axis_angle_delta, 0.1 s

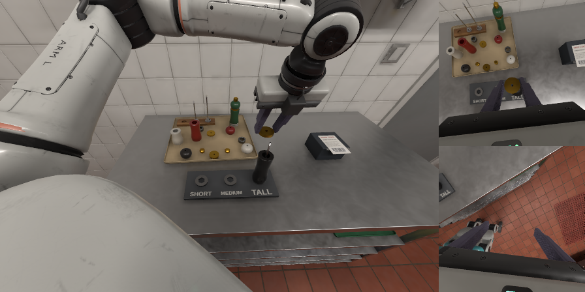R 396 -351 324, 0 0 -100, 0 -100 0, 128. L 503 142 248, 30 25 -92, 64 -77 0, 44. Base. Head 36 43. Camera 137 48 504, 59 43 -68, 59 -81 0

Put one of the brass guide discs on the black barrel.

left position: -0.5 -1.2 -0.2; rotation: -0.64 0.41 -0.65 0.1; gripper: 3.4
base: 0.0 0.0 0.0
